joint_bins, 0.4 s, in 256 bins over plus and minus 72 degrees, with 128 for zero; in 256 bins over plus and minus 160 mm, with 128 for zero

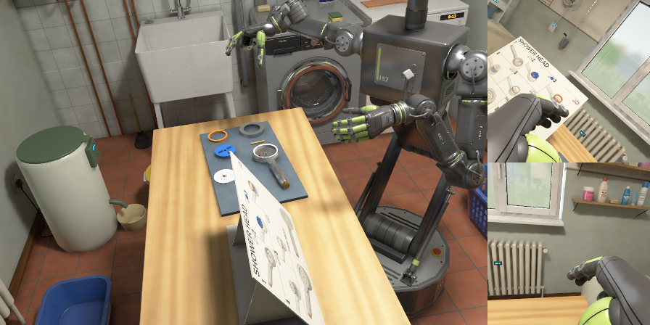R joints 7 94 29 140 56 -100 110, 392 -402 1193, 62 0 -78, 39 -86 32, 96, tips 15 -10 124, 23 103 125, 6 103 125, -10 40 66, -22 39 60. L joints 21 14 -22 140 18 -64 89, 444 14 1122, 35 -92 -17, -93 -33 -14, 96, tips 15 12 123, 21 -104 124, 4 -105 125, -13 -105 122, -28 -103 103. Torso joints 407. Base. Camera 1352 601 1766, -54 -60 -58, -69 72 -10

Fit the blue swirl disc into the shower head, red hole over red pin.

130 111 127 100 152 156 68 213 128 137 129 128 123 128 128 123 128 128 128 127 128 128 126 145 134 112 109 141 140 105 220 128 124 129 128 133 129 128 132 128 128 132 128 128 130 129 128 128 128 128
